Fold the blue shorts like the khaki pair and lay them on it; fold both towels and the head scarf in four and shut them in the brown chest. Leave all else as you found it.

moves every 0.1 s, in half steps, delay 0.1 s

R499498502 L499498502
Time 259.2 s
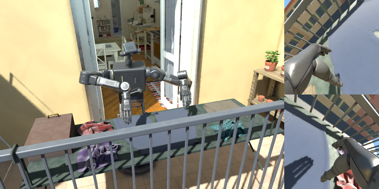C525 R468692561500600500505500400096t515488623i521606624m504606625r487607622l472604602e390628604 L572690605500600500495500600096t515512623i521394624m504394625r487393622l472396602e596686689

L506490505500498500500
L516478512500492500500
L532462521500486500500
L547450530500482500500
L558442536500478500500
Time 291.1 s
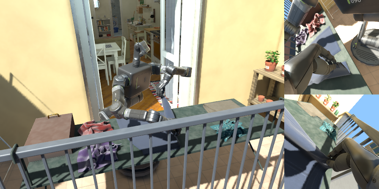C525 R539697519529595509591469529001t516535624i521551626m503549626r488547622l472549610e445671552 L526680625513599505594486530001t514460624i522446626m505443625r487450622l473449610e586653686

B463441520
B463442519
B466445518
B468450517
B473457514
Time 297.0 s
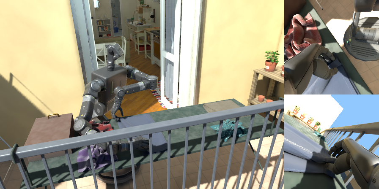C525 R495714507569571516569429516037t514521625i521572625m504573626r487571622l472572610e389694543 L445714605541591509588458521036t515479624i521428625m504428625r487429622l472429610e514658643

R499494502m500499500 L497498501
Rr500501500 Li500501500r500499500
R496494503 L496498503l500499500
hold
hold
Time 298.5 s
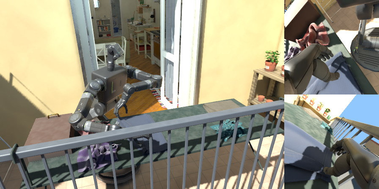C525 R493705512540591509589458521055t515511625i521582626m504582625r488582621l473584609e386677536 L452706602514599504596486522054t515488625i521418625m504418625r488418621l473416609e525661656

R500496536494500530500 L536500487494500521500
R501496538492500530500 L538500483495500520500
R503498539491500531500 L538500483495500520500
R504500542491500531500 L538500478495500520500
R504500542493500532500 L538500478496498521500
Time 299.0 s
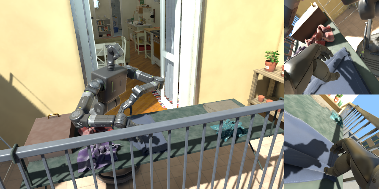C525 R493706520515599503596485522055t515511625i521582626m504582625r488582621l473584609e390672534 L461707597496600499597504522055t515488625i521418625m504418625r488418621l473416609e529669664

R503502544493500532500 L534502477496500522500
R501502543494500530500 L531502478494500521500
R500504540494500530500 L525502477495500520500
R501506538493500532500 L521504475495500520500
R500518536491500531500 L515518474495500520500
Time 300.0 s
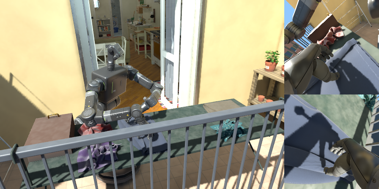C525 R491715535470595493593530521055t515511625i521582626m504582625r488582621l473584609e407671534 L469715586467594493592534521055t515488625i521418625m504418625r488418621l473416609e525685666

hold
hold
R493496501 L493498501
R485498499 L485496499
R475498496e475490496 L475496496
R467498495e469490496 L469496496
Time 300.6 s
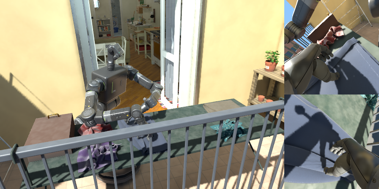C525 R490715534470595493593530521055t515511625i521582626m504582625r488582621l473584609e404670533 L467715586467594493592534521055t515488625i521418625m504418625r488418621l473416609e524685665

R464496496 L465498494
R462498495 L465500494
R463496493 L463498493
R463496493 L464498496
R464498496 L464498496
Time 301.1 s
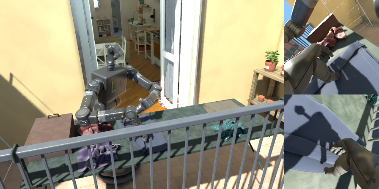C525 R481715532471595493593530521055t515511625i521582626m504582625r488582621l473584609e396669533 L458715584467594493592534521055t515488625i521418625m504418625r488418621l473416609e521685661

R464498496 L462498495
R465498494 L463496493
R463496493 L465496494
R463496493 L465496494e494486481
R464496496 L464498496e496474480
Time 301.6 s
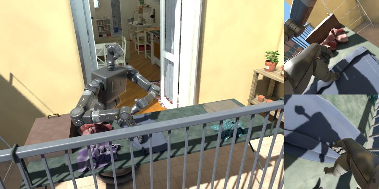C525 R472715530471595493593530521055t515511625i521582626m504582625r488582621l473584609e387667533 L450715581467594493592534521055t515488625i521418625m504418625r488418621l473416609e518685657

R464496496 L464496496e498468477
R463494493 L465494494e495470478
R465494494 L465494494e491480478
R467490495 L465490494e487488480
R470490496 L472490497e487494485
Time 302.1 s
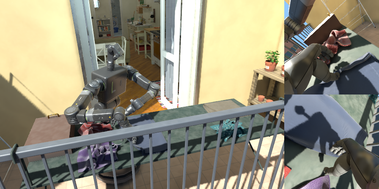C525 R463715528471595493593530521055t515511625i521582626m504582625r488582621l473584609e379664534 L441714579467594493592534521055t515488625i521418625m504418625r488418621l473416609e517679652

R479490498 L479492498e490496488
L488494501
R497496501
hold
hold
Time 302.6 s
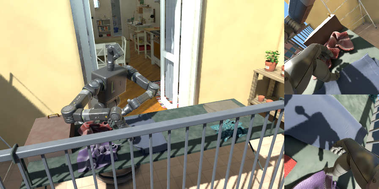C525 R460714528470595493593530521055t515511625i521582626m504582625r488582621l473584609e376663535 L437713579467594493592534521055t515488625i521418625m504418625r488418621l473416609e516678651

hold
R501480503500500496500t500494500i500506500m500506500r500506500l500506500 L505480507502496496500t500505500i500495500m500494500r500495500l500494500
R504460506502502492500t500492500i500508500m500508500r500508500l500507499 L514460512502494492500t500508500i500492500m500492500r500492500l500492499
R511434510504504484500 L529436519504490484500
R516426517504506479500l500502499 L538430526505486480500
R520438519503508481500 L549440531506478483500e544418529
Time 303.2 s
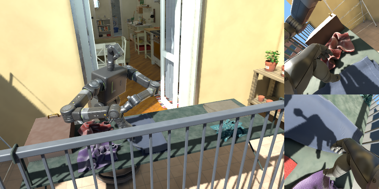C525 R462705529478597495595523520070t515504625i521589626m504589625r488590621l473589609e374661535 L441705581474596493593527526069t515495625i521411625m504411625r488410621l473409609e521668652

R521462520502510487500 L555462534506472487500
R527480522502510492500 L564478534506466492500
R530484526501510494500 L567480536505466494500
R528484529499510493500 L572482536505466494500
R529484532499510493500 L573484538505466494500
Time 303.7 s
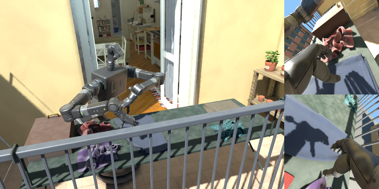C525 R468698534487599498598513512071t515503625i521590626m504590625r488590621l473588609e375661535 L457697589485599493585517551070t515496625i521411625m504411625r488410621l473409609e533655666

R529486532499512493500 L577486538507466495500e532458570
R531488531501512494500 L579486539507466495500
R530490533501512494500 L578488537508466493500
R532492534499510493500 L578492537506466492500
R532492534499510493500e521502495 L577492534506466492500
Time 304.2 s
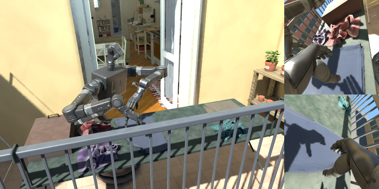C525 R476695541492600499600508503071t515503625i521590626m504590625r488590621l473588609e381662534 L476694598492600495567509574070t515496625i521411625m504411625r488410621l473409609e540646684

R530494533500510491500 L574492535505466494500
R529494532502510492500 L571494533505466494500
R527496531501512494500 L570496530505468494500e505476554
R527496531500510496500 L564498528505468494500
R526498529500510496500 L561496526504466496500
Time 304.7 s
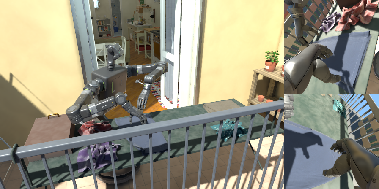C525 R483694549498600500600502493071t515503625i521590626m504590625r488590621l473588609e387664533 L494693606498600498543502590070t515496625i521411625m504411625r488410621l473409609e541640699

R526498529499508497500 L556498526503464499500
R524498528498508499500 L557498524500464500500
R524498528500508500500 L555498523500466500500
R525498526500508500500 L554498522501466498500
R523498525500508500500 L551498523501466498500
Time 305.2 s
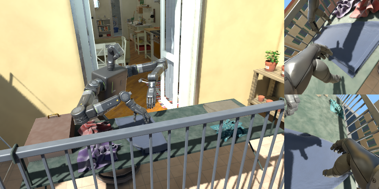C525 R490694555500600500599500486071t515503625i521590626m504590625r488590621l473588609e395666532 L509693611499600499514501599070t515496625i521411625m504411625r488410621l473409609e542639709

R523498525500508500500 L551500523501464498500e496494530
R523498525500508500500 L552500521500464500500e496494530
R523498525498508499500 L550500520500464500500e496496525
R522498524498508499500 L548500520500466500500e496498521
R522500524500508500500 L547500519500466500500
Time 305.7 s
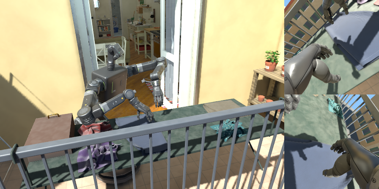C525 R496695561500600499598500479071t515503625i521590626m504590625r488590621l473588609e404667533 L522694616499600500483500599070t515496625i521411625m504411625r488410621l473409609e541638717

R522500524500508500500 L545500518500464500500
R522500524500508500500 L543502517501464498500
R520498523498508499500 L541504516501466498500
R518498522500508500500 L540504513500466500500
R518500522500506500500 L538504512500466500500
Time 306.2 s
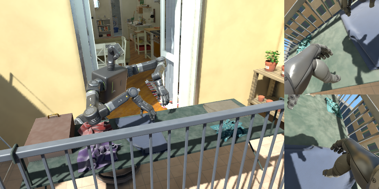C525 R502695566500600499596500472071t515503625i521590626m504590625r488590621l473588609e414669534 L533695620499600500455500589070t515496625i521410625m504411625r488410621l473409609e540639720

R518502522500506500500 L537504512500466500500
R515502519500506500500 L529502510501472498500
R511500514500506500500 L519502507501478498500
L509500504
L502500501500496500500
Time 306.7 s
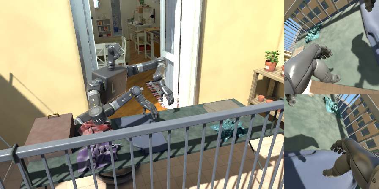C525 R506696571499600500595501467071t515503625i521590626m504590625r488590621l473588609e420669536 L541696623500600500435500576070t515496625i521410625m504411625r488410621l473409609e540639719

Le499494497
hold
L499496502
hold
hold
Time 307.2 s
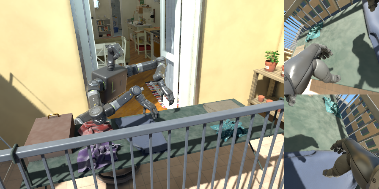C525 R505696571499600500595500467071t515503625i521590626m504590625r488590621l473588609e419669536 L541696622499600500434500575070t515496625i521411625m504411625r488410621l473409609e540638719

hold
hold
R498500499
hold
hold
hold
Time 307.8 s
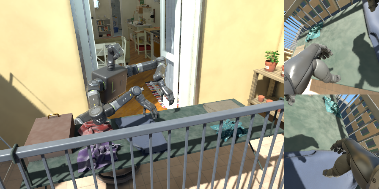C525 R505696571499600500595500467071t515503625i521590626m504590625r488590621l473588609e419669536 L541696623499600500434500576070t515496625i521410625m504411625r488410621l473409609e540638719

B500500499
B501503494
B501507484
B503513471
B504518459
B505523448
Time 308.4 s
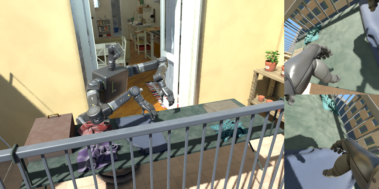C525 R501696567499600500592500460071t515503625i521590626m504590625r488590621l473588609e413669539 L540696616500600500440500580070t515496625i521411625m504411625r488410621l473409609e547638713

B506526439
B507529431
B509532425
B509534422
B509535418
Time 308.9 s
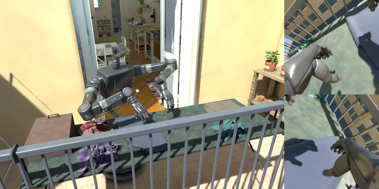C525 R486696559499600500579500439071t515503625i521590626m504590625r488590621l473588609e394669554 L536696597499600500462500592070t515496625i521411625m504411625r488410621l473409609e567638689

R501498503 B509535418
B509534418
B509532423
B508530428
B507528435
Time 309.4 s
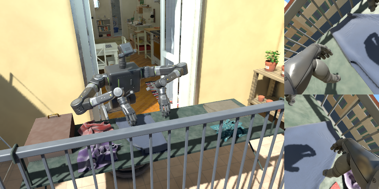C525 R467696555499600500559500419071t515503625i521590626m504590625r488590621l473588609e377669575 L526696577499600500489500599070t515496625i521410625m504411625r488410621l473409609e580638657

B506525443
B505520454
B503515465
B502510477
B501505489
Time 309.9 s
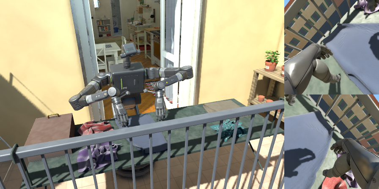C525 R457696555499600500546501411071t515503625i521590626m504590625r488590621l473588609e370669589 L518696568499600500505500600070t515496625i521410625m504411625r488410621l473409609e584638638

hold
hold
R502506501 L494506499500498500500
R509516500500502500500 L492516498500496500500
R517532497500504500500 L487530498500492500500
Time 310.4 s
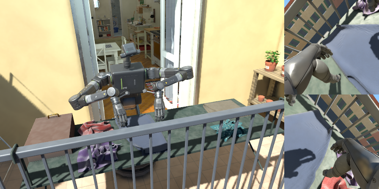C525 R457697555499600500545501411071t515503625i521590626m504590625r488590621l473588609e371670589 L517697567499600500504500600070t515496625i521410625m504411625r488410621l473409609e584639636

R520540496498504499500 L486540497500490500500
R519546498499504497500 L484546496498490499500
R515548501499504497500 L487548498499490497500
R513548502500504500500 L489548499501492498500
R510546503500504500500 L493548501500494500500e488520483
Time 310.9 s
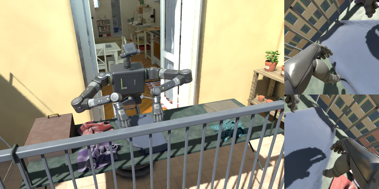C525 R461709554500600500542500409071t515503625i521590626m504590625r488590621l473588609e374677590 L514709566501600500496500600070t515496625i521410625m504411625r488410621l473409609e580645631

R505538503 L495540502499496502500
R503528504 L496528503500496500500
R501516503 L497512501
L499504502
hold
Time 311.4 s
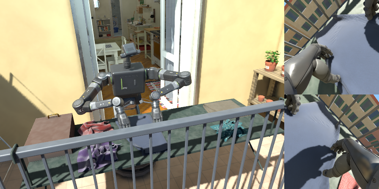C525 R462716554500600500541500409071t515503625i521590626m504590625r488590621l473588609e375680591 L513715566500600501493499600070t515496625i521410625m504411625r488410621l473409609e579647629

R499496502
hold
hold
hold
L498496499
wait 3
R499500502 L500500500
R499502502 L500502500
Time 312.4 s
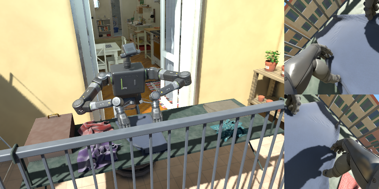C525 R462715554501600500541500409071t515503625i521590626m504590625r488590621l473588609e375680591 L513715566500600501493499600070t515496625i521410625m504411625r488410621l473409609e579647628

R499506502 L499506502
R499506502 L499506502
R499508502 L499506502
R500506500 L501506503
R500506500 L501508503
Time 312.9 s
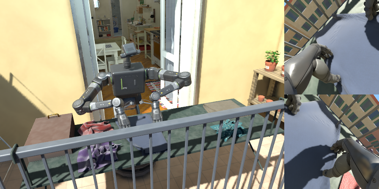C525 R462717554501600500541500409071t515503625i521590626m504590625r488590621l473588609e374681591 L513717566500600500493500600070t515496625i521410625m504411625r488410621l473409609e579649628

R499506502 L499508502
R499506502 L499506502
R499506502t501503500i500499500m500499500r500496500l499500500 L499506502
R499506502t501509500i500496500m500497500r500495500l499499500 L499506502
R501508503t501515500i500493500m500495500r500495500l499499500 L499508502m500499500
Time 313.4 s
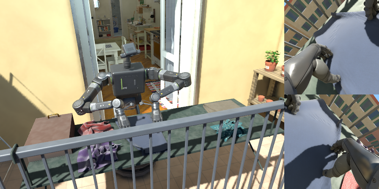C525 R462719554501600500541500409070t515504625i521589626m504589625r488589621l473587610e374682591 L513719566500600500493500600070t515496625i521410625m504411625r488410621l473409609e579650628

Rt501512500r500496500l500499499 L499506502500500500500
Rt500507500i500495500m500495500r500495500l500499499 L501506503
Ri500496500m500495500r500494500l499498498 Li500499500
Rt500502500r500494500l499498498 Lr500499501
Rt500501500l499498498 L499506502
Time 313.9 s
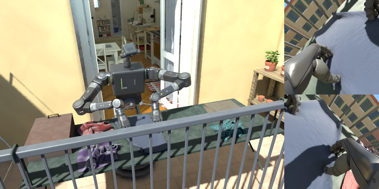C525 R462719554501600500541500409056t515513625i521583626m504583625r488581621l473581611e375682591 L513719566500600499493501600071t515496625i521410625m504410625r488410621l473409609e579650628

Rm500498500r500497500l500499499 Lt500500499m501499501
Rt500500499l500499500 Lr499500500
Rl500499500
Rm500498500r500499500l500499500 Lm501498501
Rt500504500i500497500m500497500r500499500l500499500 Lt500495500i500503500m500502500r500501500l500502500
Rt501515499i500491499m500494499l500499500 Lt500492501i500505500m500505500r500504500l500505500
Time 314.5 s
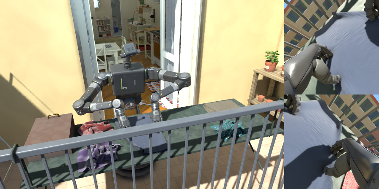C525 R463719554501600500541499409056t515511624i521582626m504581625r488577621l473578609e375682591 L513719565501600499493501600070t515496624i521411625m504411625r487410622l473410609e579650628

Rt502528496i500484498m500491499r500499500 Li500505500l500504500
Rt503536491i500480497m500488498r500497500l500498500 Lt500493500i500506500m500505500r500504500l499500499
Rt502530490i500481496m500488498r500494500l500494500 Lt500495500i500505500m500505500r500505500
Rt502520492i499483496m500488498r500491500l500491500 Li500505500m500505500l499497498
R496504503t501512496i499486497m500490499r500490500l500490500 Lt500495500i500505500m500505500r500505500l499492498
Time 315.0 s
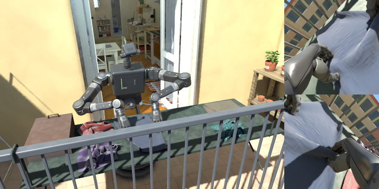C525 R463720554501600500541499409006t517545617i521565623m504567623r488571621l472572609e375682592 L513719565500600499493501600057t515489624i521417625m504417625r488416622l473417611e579650628

R496506503i499486496m500492499l500493500 Li500505500m500505500r500505500
Rt501513495i500485496m500492499r500494500l500494500 Lt500495500i500505500m500505500r500505500
R496508503501502503500t501515494i500483495m501490498r500495500l500495500 Lt500496500i500505500m500504500r500505500
Rl500496500 Lt500496500i500505500m500504500r500505500
Rt501516493i499482495m501490497r500496500l500497500 Lt500496500i500505500m500504500r500505500
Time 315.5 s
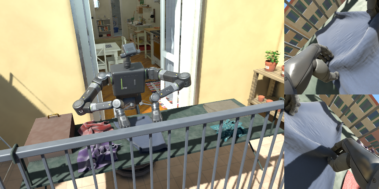C525 R463719554501600499540499409004t518544619i522564625m504563625r488561622l472562609e375682591 L513719565500600499494501600048t515485624i522421625m504422625r488422622l472410609e578650628

R498508504t501517492i499481494m500489497r500496500l500497500 Li499505500m500504500r500505500
Rt501518491m500489496l500497500 Lt500496500i499505500m500504500r500505500
R496508503t501519491i499481493m500489496r500497500 Lt500496500i499505500m500504500r500506500
Ri498481493m500489496r500497500l500498500 Li500505500m500504500r500506500
Lt500496500i500505500m500504500r500506500
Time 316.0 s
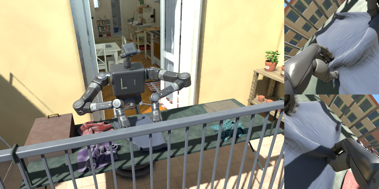C525 R463719554501600499540499409004t518544620i522563625m504562625r488557622l472559609e375682591 L513719565500600499494501600041t515483624i521426625m504427625r488430622l472410609e579650628

Rt501520490i499480493m500489496l500498500 Lt500496500i500505500m500504500r500506500
R496506503t501521490m501489496r500498499 Lt500496500i499505500m500504501r500506500
Lt500495500i499506500m500504501r500506499
Ri498479492m501488495r500498499 Li499506500m500504500r500506499
R498508504t500522489r500498500l501499500 Lt500495500i500506500m500505500r500506499
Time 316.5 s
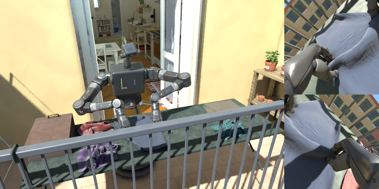C525 R462719554501600499540499409003t519543620i522563626m504561626r488556622l472557609e375682591 L513719565500600499494501600032t515479625i521432626m504433625r488437622l472410609e579650628

Lt500495500i500507500m500505500r500505500
Lt500494500i500507500m500505500r500505500
Lt500494500i500508500m500505500r500505500
Lt500494500i499509499m500506500r500505500
L504506504t500494500i499509499m500505500r500505500
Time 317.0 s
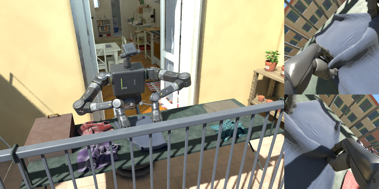C525 R463719554501600499541499409003t519543621i521563626m504560626r488555622l473556609e375682591 L513719565500600499494501600020t515474625i522438627m504440626r488445622l472410609e579650628

Lt500493500i499510499m500506500r500505500
R496506503 Lt500493499i500509499m500506499r500505500
Lt500492499i500505499m500506500r500505500
L502508505t500496499i500503498m500506499r500504500
R496508503 Lm500506499
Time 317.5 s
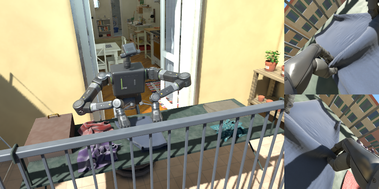C525 R463719554501600499541499409003t518543621i521563626m504560626r488555622l473556609e375682591 L513719565500600499493501600011t515471625i522443627m504446626r488451622l472410609e579650628

Lt500496499i499504499m500502499
L503506504t501483495i499511497m500504498
Lt503470489i498518493m500507496l500501500
Lt504461482i498523489m501510494l500502501
Lt504463483i498521490
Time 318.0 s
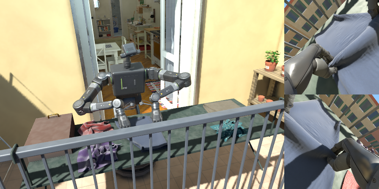C525 R463719554501600499541499409003t519543621i521563626m504560626r488555622l473556609e375682591 L513719565500600500494500600005t516467624i520446626m504448625r488451622l472411609e579650628

L503508504i499521490l500502501
Lt503467484l500501500
L502508505
Ll500499500
R496506503
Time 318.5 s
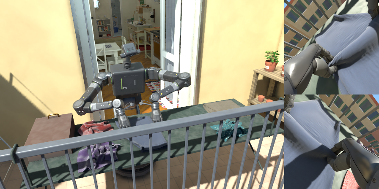C525 R463719554501600499541499409003t519543621i521563626m504560626r488555622l473556609e375682591 L513719565500600499493501600004t518465624i522446626m505448625r488451623l472414610e578650628

hold
R496508503 L502506505
Rr500498499
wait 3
R496506503 L503508504
hold
R496508503
Ri499478492
hold
hold
Rt501523489m501488495l500499500
hold
hold
Ri499478491m500487495r500498500l500499500
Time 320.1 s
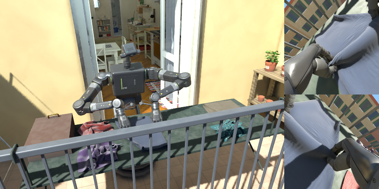C525 R462719554501600499540499409003t519543621i523562626m504560626r487553622l473554609e375682591 L513719565500600499493501600003t518465624i522446626m505447625r488451623l472412610e578650628

R496506503t501524488i499477491 L503506504
hold
R496508503
hold
Rm501487494r500498499
hold
L502508505
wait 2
R498506504 L503506504
R498498504e504504506 L502498505e504512506
R498486504e506502514 L502486505500500500500e504518513
R499470502500500500500l500499500e508492520 L502470505e503514521
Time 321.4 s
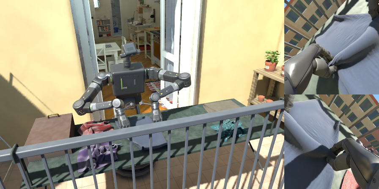C525 R462718554500600500540500408003t520543621i524562626m505559626r487552622l473554609e375683592 L513718565500600500493500600003t517465623i522446626m505447625r488451623l472412610e579652629

R501454503t499525487e509478522 L503456504t502468485e498502521
R500444504e512470521 L501442503e496492522
R498440504e513466520 L501438503e494486521
R499446502e511464519 L499446502m499510495e492480516
R500452500e509462518 L500454500e490476515
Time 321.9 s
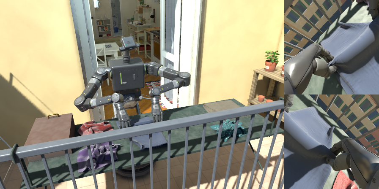C525 R462705554500600499540499409002t520543621i524562626m505558626r487552621l473553609e377675597 L513704566500600499493501600003t517465624i522446626m505447625r488451623l472412610e578649634

R500454500i496477491e507460517 L500454500e491474513
R500454500e507460517 L499454502i497522490e491474513
R499454502e506460514 L499454502m502510495e491472513
R499454502e506462514 L499454502e492472512
R499456502e506462514 L500456500t502467484e492472512
